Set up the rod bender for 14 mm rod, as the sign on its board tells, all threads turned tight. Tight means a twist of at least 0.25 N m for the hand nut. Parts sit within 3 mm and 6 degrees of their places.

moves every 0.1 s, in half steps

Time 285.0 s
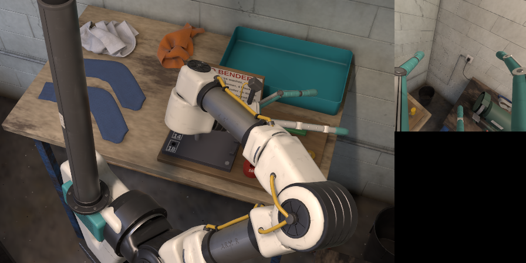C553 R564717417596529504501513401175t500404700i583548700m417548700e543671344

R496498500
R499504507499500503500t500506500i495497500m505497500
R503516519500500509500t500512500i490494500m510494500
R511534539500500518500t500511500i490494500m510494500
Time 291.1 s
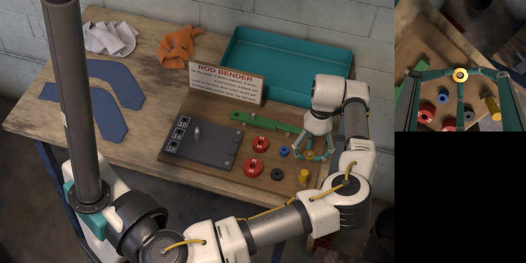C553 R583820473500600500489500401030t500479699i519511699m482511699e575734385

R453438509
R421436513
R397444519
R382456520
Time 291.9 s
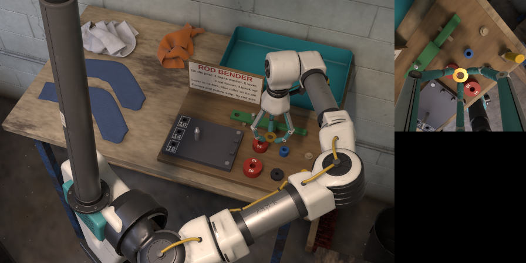C553 R550804479501600500489500401030t500479699i519512699m482511699e570723393

R374472522i488491496m512493496
R374472522
R374470522
R374474522
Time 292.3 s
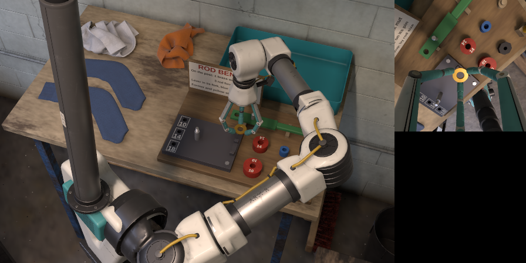C553 R528800483500600500489500401030t500479699i519511699m482511699e564719403

R374478522
R379488522
R384502519
R406518515e464498548
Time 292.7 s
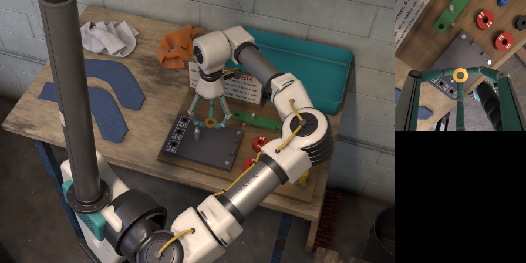C553 R506798487500600500489500401030t500479699i519511699m482511699e556716414

R438530510
R469528505501500502500
hold
hold
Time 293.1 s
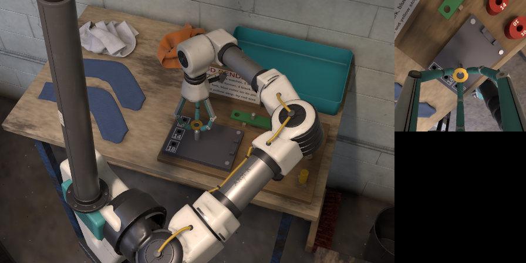C553 R498802489500600500489500401030t500479699i519511699m482511699e552717419

hold
hold
R498510501
R498520501499500498500
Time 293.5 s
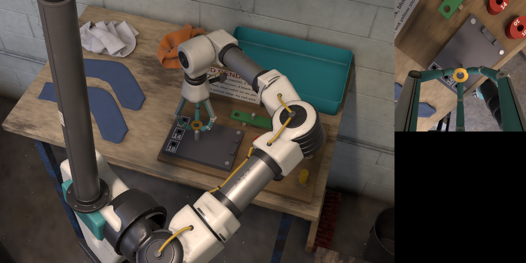C553 R499803489499600500489500401030t500479699i519511699m482511699e553717419

R498528501
R498526501
R498518501
hold
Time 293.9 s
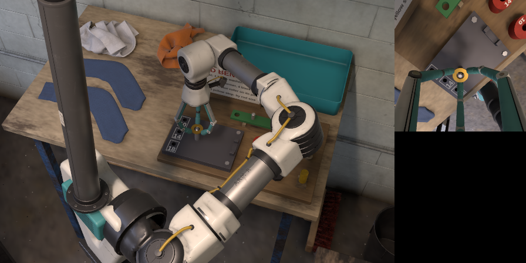C553 R499808489500600500489500401030t500479699i519511699m482511699e553720420

hold
hold
R497508499
R497518499
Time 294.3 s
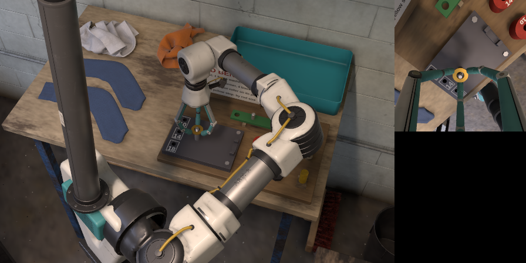C553 R499809489500600500489500401030t500479699i519511699m482511699e553720420

R497532499
R496540502502500499500
R496542502
R496536502
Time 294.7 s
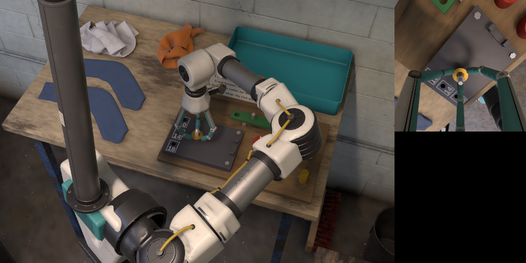C553 R499816489500600500489501401030t500479699i519511699m482511699e553724421

R497522499
hold
hold
Ri486492496m513493495
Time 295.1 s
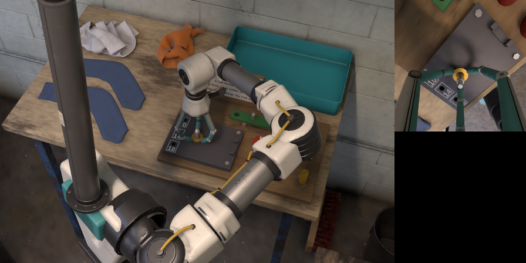C553 R499818489500600501489501401030t500479699i519511699m482511699e553725421

Rt500510498i487493497
hold
hold
R497498499t500505499i494496498m506496498
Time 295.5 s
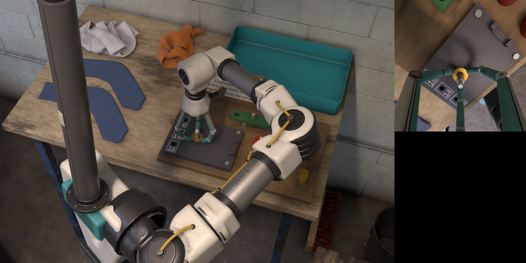C553 R499818489501600501489501401030t500479699i519511700m482511699e553725421

Rt500500499i500500499m500500501
R497496499t500499500i501500500m499501500
R498492501t500499500i501501500m499501500
R496482502t500498500i501501500m499501499
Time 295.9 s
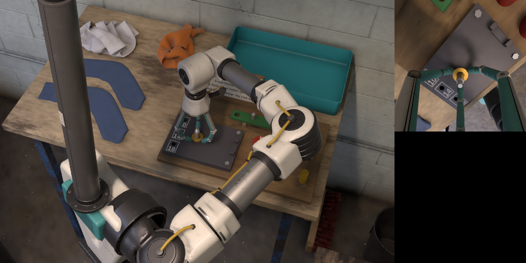C553 R499817489500600501489501401034t500477699i521512700m480512699e553725421

R496468502t500497500i502501500m498501500
R497450499t500492500i507504500m493504500
R499432498t500487500i511506500m488507501
R507416501500502500500t500484500i514508500m485508501
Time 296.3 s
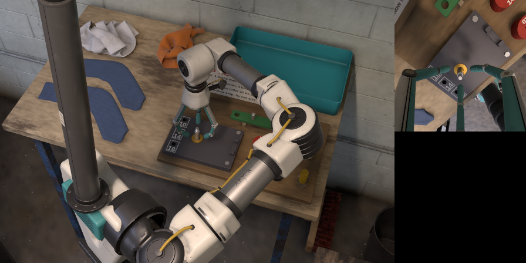C553 R499808489500600501489501401057t500464699i530518700m471518699e553721420

R521408505500504500500t500487500i512507500m487507500
R549412513t500492500i508504500m492504500
R575422520500506500500
R599442526498506501500
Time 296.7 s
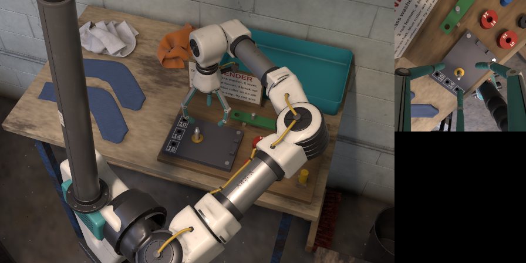C553 R509793491500600501486501401079t500454699i540523700m461523700e554715415

R611458528500506500500
R616474528499506498500
R618482529499506498500e511506487
R617494530499506498500e509510495
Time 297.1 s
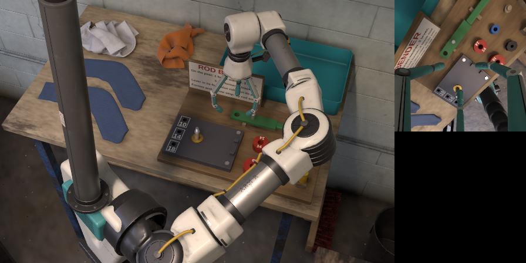C553 R530789496500600500482500402079t500454699i540523700m460523700e557715412

R617506530500506500500
R611528528502506499500
R600550525501506497500
R578574521501506497500
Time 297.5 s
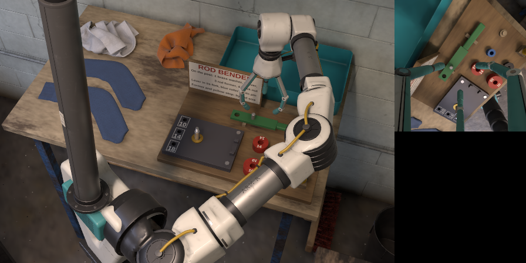C553 R550795501500600500478500402079t500454699i540523700m460523700e559720412

R553586515
R529578508501504497500
R511558503
R503532501
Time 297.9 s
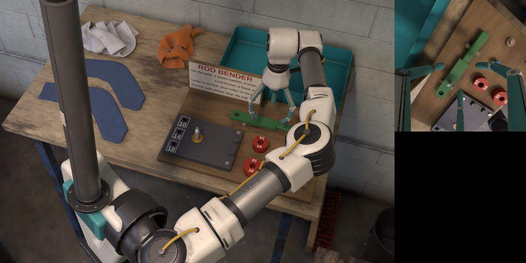C553 R556808503500600500476500403079t500454699i540523700m460523700e560728414

hold
hold
R496498500
hold
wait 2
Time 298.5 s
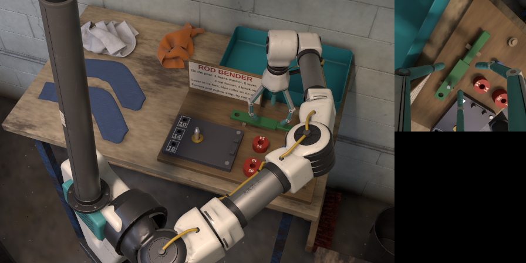C553 R556809503501600500476501403079t500454699i540523700m460523700e560729414

R497508499
R495522498499500503500
R497538499
R497546499
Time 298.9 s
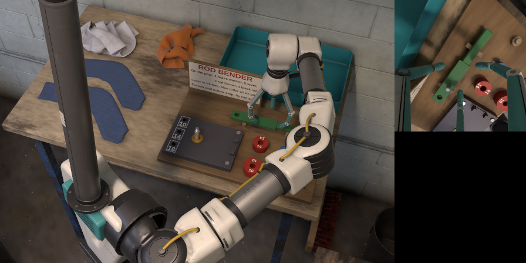C553 R555814503499600500476500403079t500454699i540523700m460523700e560731414

R497546499
R496540500
R497526499
hold
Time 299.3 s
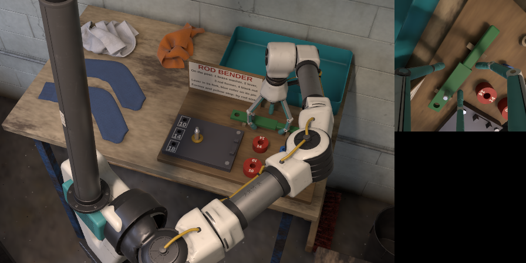C553 R555820503499600500476500403079t500454699i540523700m460523700e561735414

hold
hold
Rt500513500i491495500m509495500
Rt500513502
Rt500523497
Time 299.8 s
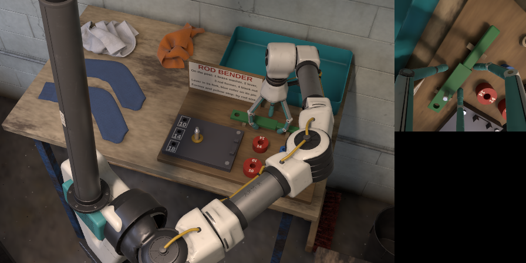C553 R555821503499600500476500403062t500465700i533519700m467519700e561735414

Rt500523496
Rt500522495
Rt500521495
Rt500523492i499496499m500496499
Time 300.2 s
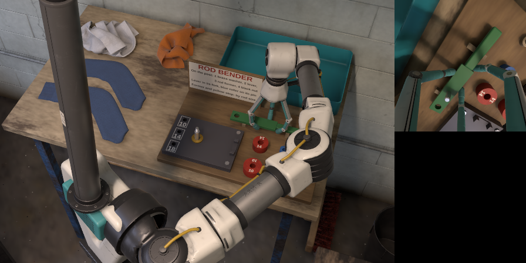C553 R555821503499600500476500403050t500483698i531522700m469523700e561735414

Rt500524491i499490499m501490499
Rt500524490i499484498m502484498
Rt500524490i498478497m503478497
Ri496477497m506476497
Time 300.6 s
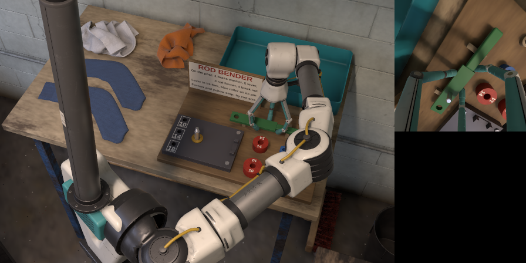C553 R555821503499600500476500403049t500485697i531523699m468523700e561735414

hold
hold
R496478500
R492460497
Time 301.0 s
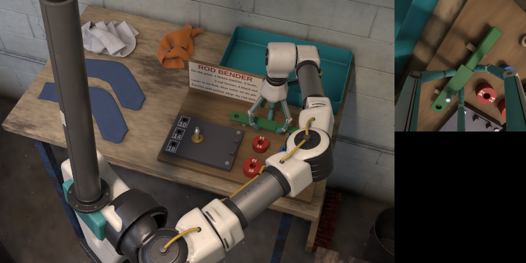C553 R555820503499600500476499403049t500483697i531521700m469521700e561735414

R474432484
R452416468
R427410450e512440462
R412418439e511440461
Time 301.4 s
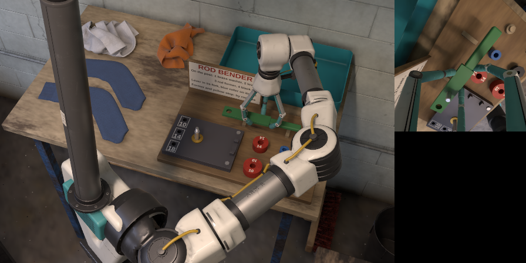C553 R547806497500600500476500403049t500483697i531521700m469521700e562727410

R403432433
R401446430
R403464433
R412480438
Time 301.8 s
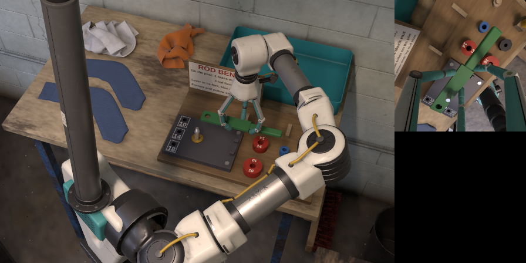C553 R530798485500600501476501403049t500483697i531521700m469521700e564718403

R434504455
R462520475
R483520489
hold
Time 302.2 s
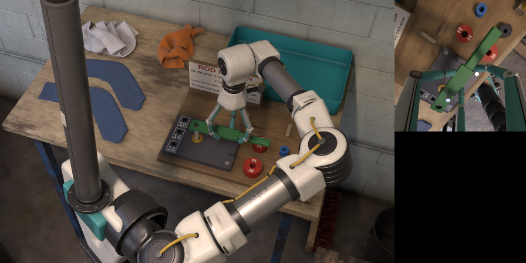C553 R523802480500600500476500403049t500483697i531521700m469521700e565718402

hold
R496494500
hold
hold
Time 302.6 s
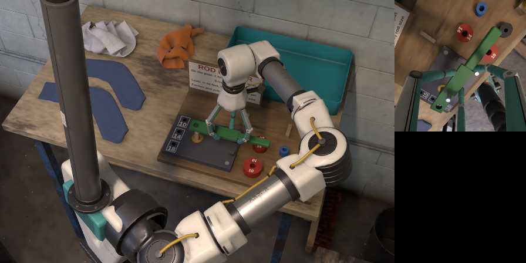C553 R523802480499600500476500403049t500483697i531521700m469521700e565719402

hold
R500500504497502504500
R502508508494504505500
R502520508
R500528504
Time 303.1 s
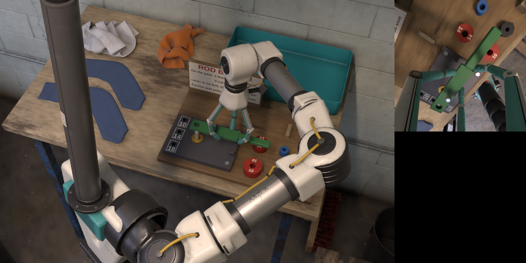C553 R524804481497600497474497403049t500483697i531520700m469521700e565721403

R498520501
R497506499500500500500
hold
hold
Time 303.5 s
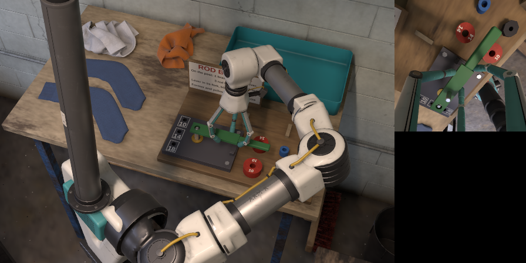C553 R524807481497600497474496403049t500483697i531520700m469521700e565723404

R496502500
R496512500
R496524500
R498530501
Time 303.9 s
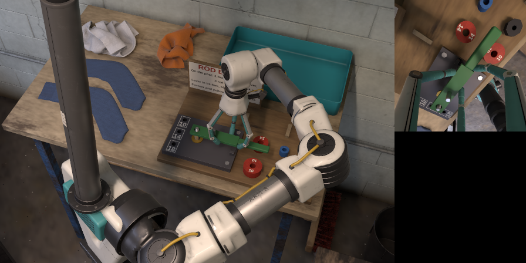C553 R524811481497600497474496403049t500483697i531520700m469521700e565724404

R498530501
R497528499
R497524499e500512504
R497518499e498506505
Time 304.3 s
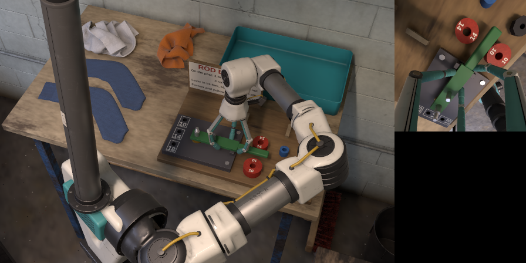C553 R524817481497600497474496403049t500483697i531520700m469521700e565727405

R496508500
hold
hold
Rt500496499i507504500m493504500
Rt500485501i513507500m487507500
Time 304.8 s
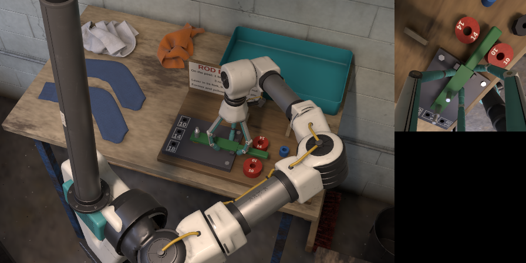C553 R524818481497600497474496403050t500482697i532521699m468522700e565727405

Rt500484500i517510499m483510499
R500502500499500498500t500482501i509505499m492505499
Rt500492501i498498500m503497500
Rt500498502i493494501m507493501
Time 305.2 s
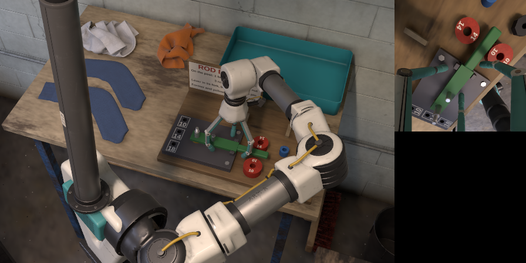C553 R524818481497600497474496403084t500461698i546528699m455529699e565727405

Ri493495500m506494500
Ri496497500
Rt500502501
hold
Rt500503500i499498500m501498500
Ri498497501
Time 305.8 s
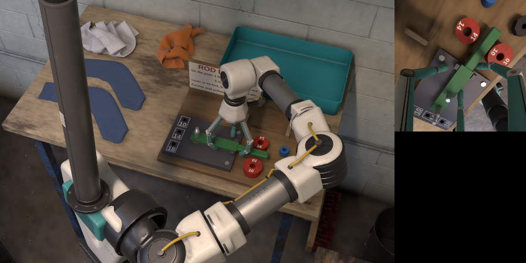C553 R524818481498600497474497403072t500464700i539523699m461523700e565727405

Rm502497500
R497498499m501498500
R497486499t500500499i500500499m500499500
R500470500t500499500i501501499m499501500
R513450503502504499500t500497500i503502499m498502500
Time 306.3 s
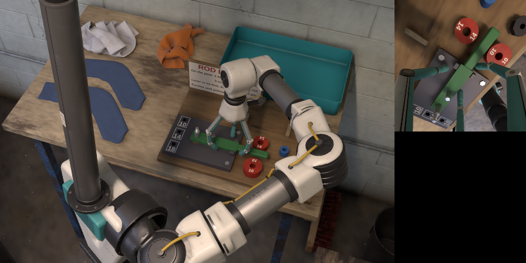C553 R524816481497600497474496403071t500464699i538523700m461523700e565726405

R530438505502508499500t500497501i503502500m498502500
R560444507501512497500t500493500i503501500m498501500
R583458509503514496500i500499500m499500500
R595482510503514496500t500496500i498498500m501499500
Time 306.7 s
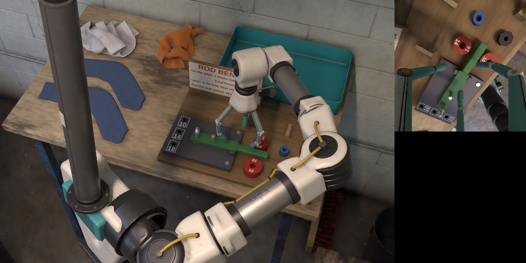C553 R533806482499600498468498405079t500457699i541524699m459524700e566722401

R590502508503512496500i497498500m502498500
R564518505501510497500
R536524504501506497500
R513518503502504499500
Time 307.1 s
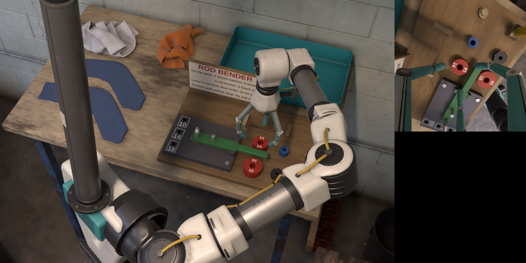C553 R547809483499600499462499407077t500456700i539522699m461522700e568724398

hold
R498502501
hold
hold
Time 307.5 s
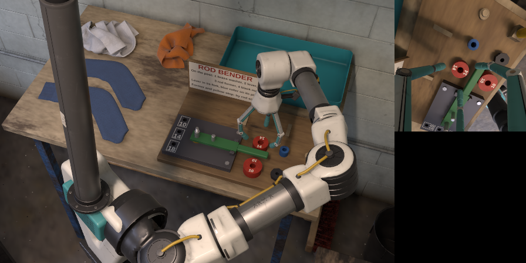C553 R547810484500600500461500408077t500456700i538522699m461522700e569725398

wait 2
R496508497t500505500i496497500m504498500
R496520497499500498500
R496532497t500504500i496498500m504498500
R497534499t500507499i491495499m509495499
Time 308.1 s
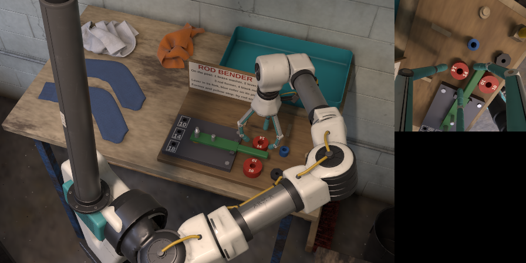C553 R547813483500600500461500408067t500460700i535520699m465520700e569727398

R496532500t500501500i499500500m502499500
R498526501
R498518501
Rt500499500
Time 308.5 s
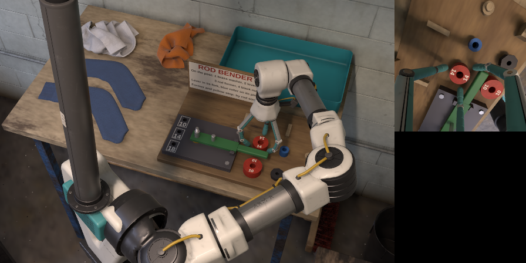C553 R547819483500600500461500408064t500462700i533519699m467519700e569729399

hold
hold
Rt500503500i498499500m503499500
Rt500505500i496497500m504497500
Rt500505500m504497500
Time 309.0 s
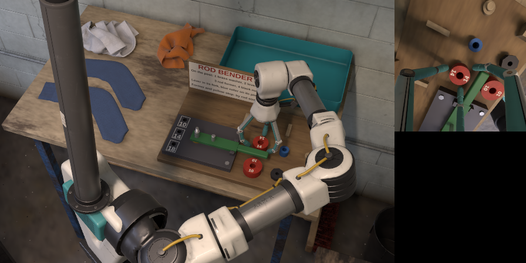C553 R547819483500600500461500408059t500464700i532518699m469518700e569730399

Rt500505500i496497500m504497500
Rt500505500i496498500m505498500
Rt500505500i496498500m505498500
Rt500505500i496498500m505498500
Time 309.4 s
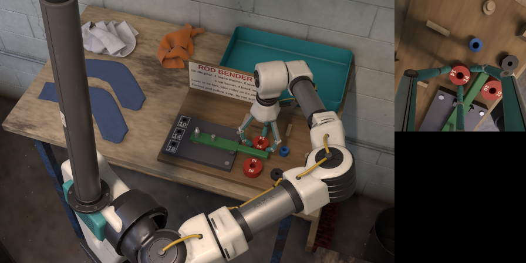C553 R547819483500600500461500408047t500470700i527515699m475515700e569730399

Rt500500499i496498500m500499500
Rt500499500i496498500
Rt500509498i491495498m510494497
R496498500t500518496i482490494m521488494
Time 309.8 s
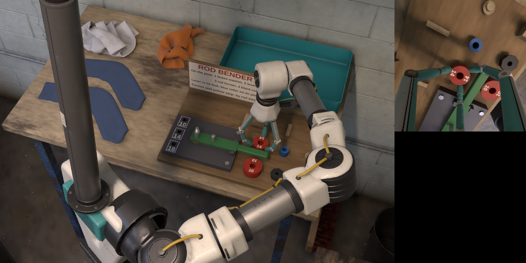C553 R547819483500600500461500408043t500472699i524514700m475514700e569730399

Rt500523493i474485490m528484490
R496494500i474485490
R497482499500498500500i474485490
R496466500500494500500
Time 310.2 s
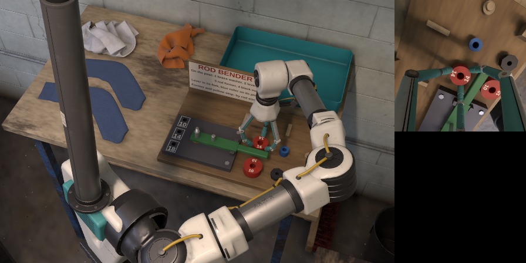C553 R547818483500600500462500407041t500474699i523514699m477515699e569729399

R485446501502484499500m527483490e495470498
R472432503502472499500e492468502
R454430506500464500500e488470508
R438436507500460500500e486476516
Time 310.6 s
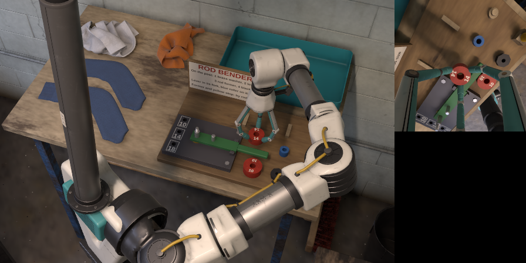C553 R542807484500600500478500402041t500474699i523514699m477515699e568724399

R425448507499458498500e480474526
R419454508499456498500
R414460508498456501500
R411466510498456501500
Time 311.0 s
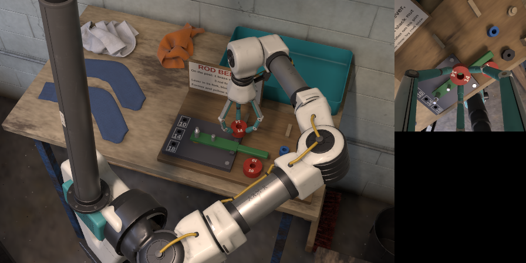C553 R528800485501600500505500400041t500474699i523514699m477515699e564719404

R411472510500458500500
R411474510500458500500i473485490
R411476510500456500500
R411478510500456500500
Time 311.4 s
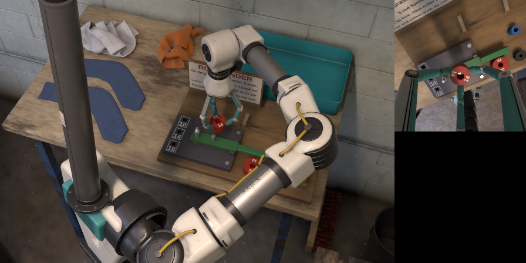C553 R512796487501600500532500405041t500474699i523514699m477515699e559717411

R412488509500458500500
R419498508500462500500
R440510506500470500500
R463516503500478500500
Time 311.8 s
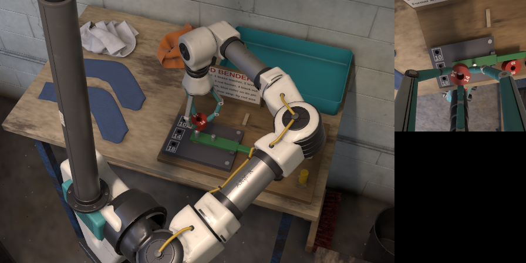C553 R500796489501600500552499415041t500474699i523514699m476514699e553717418

R485514501
hold
hold
R497496499
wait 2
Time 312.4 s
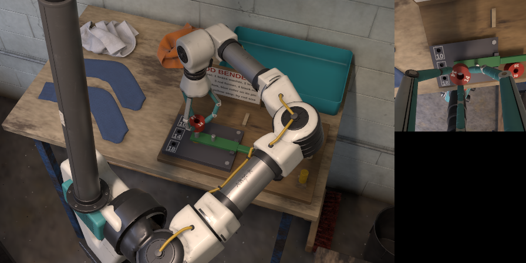C553 R499798489501600500555500416041t500474699i523514699m476514699e553719419

R496504500498500501500
R496512502t500519495i473486490
R496524502
R496532502
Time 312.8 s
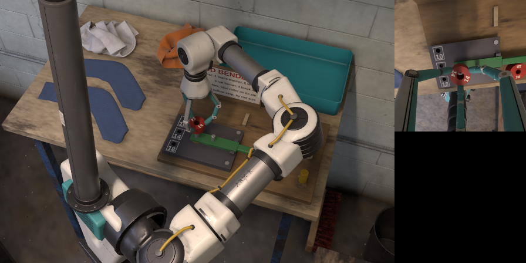C553 R499801489500600499555499416041t500474699i523514699m476514700e553720419

R497536499
R497536499
R497536499
R496534500
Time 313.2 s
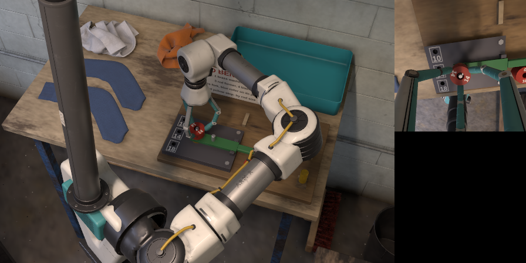C553 R499808489500600499555499416041t500474699i523514699m476514700e553724420

R497522499
hold
hold
hold
hold
